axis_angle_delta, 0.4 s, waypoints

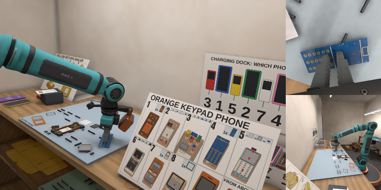R 519 -123 31, 0 13 -99, 81 58 8, 13. Base. Camera -113 -776 496, 77 57 -28, 61 -79 5

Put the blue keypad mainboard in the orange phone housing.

position: 0.0 0.0 0.0; gripper: 1.0
base: 0.0 0.0 0.0
